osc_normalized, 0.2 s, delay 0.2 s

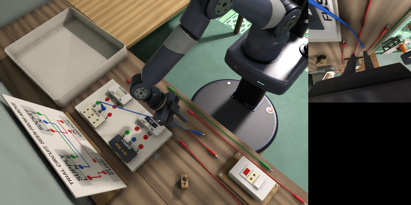R 520 -20 69, -26 63 -73, -92 -40 -2, 23. Camera 827 196 853, -33 -39 -86, -70 71 -6

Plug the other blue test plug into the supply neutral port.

[-0.024, 0.028, -0.027, 0.000, 0.002, 0.013, 0.57]
